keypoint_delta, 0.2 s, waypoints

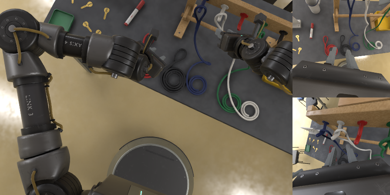R 245 904 327, -23 77 59, 96 28 1, 30. L 28 917 257, 36 86 37, 73 0 -68, 30. Camera 2081, -1 99 13, 100 1 0

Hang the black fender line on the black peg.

R506497483500500500500500500 L510516504496500505504500496
